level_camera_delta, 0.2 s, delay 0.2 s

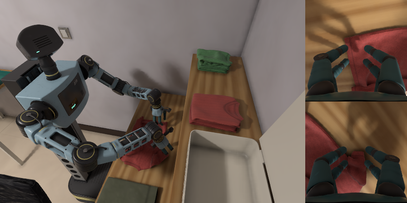R 33 851 542, 27 94 18, 56 0 -83, 40, tips 18 -28 131, 19 28 131, -19 28 131, -19 -28 131. L 15 876 763, 17 99 -4, -39 2 -92, 34, tips 18 25 131, 19 -25 131, -19 -25 131, -19 25 131. Base. Camera 921, -3 67 74, 100 5 0

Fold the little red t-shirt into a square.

R505503498501497499501t500500500i500500500m500500500r500500500 L506505495498487501500i500500500m500500500r500500500 B500500500
